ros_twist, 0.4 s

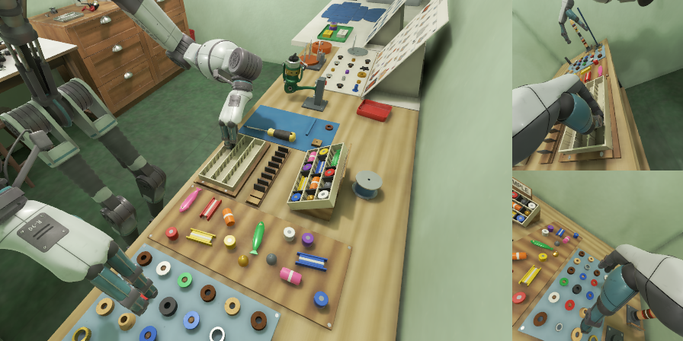R 583 -333 171, 0 0 -100, 100 0 0, 119, tips 21 -14 152, 30 130 154, 6 130 155. L 491 172 26, 1 -14 -99, -27 95 -14, 0, tips 22 -51 152, 27 -66 154, 9 -56 79. Base. Camera 876 -366 582, -33 60 -73, 89 45 -3

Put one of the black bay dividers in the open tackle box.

right_twist: {linear: {x: 0.000, y: 0.000, z: 0.000}, angular: {x: 0.00, y: 0.00, z: 0.00}}
right_gripper: {position: 0.119}
right_thumb: {thumb_x: 0.000, thumb_y: 0.000, thumb_z: 0.000}
right_index: {index_x: 0.000, index_y: 0.000, index_z: 0.000}
right_middle: {middle_x: 0.000, middle_y: 0.000, middle_z: 0.000}
left_twist: {linear: {x: -0.001, y: 0.000, z: -0.009}, angular: {x: 0.00, y: 0.00, z: 0.00}}
left_gripper: {position: 0.000}
left_thumb: {thumb_x: 0.000, thumb_y: 0.000, thumb_z: 0.000}
left_index: {index_x: 0.000, index_y: 0.000, index_z: 0.000}
left_middle: {middle_x: 0.000, middle_y: 0.000, middle_z: 0.000}
cmd_vel: {linear: {x: 0.000, y: 0.000}, angular: {z: 0.000}}
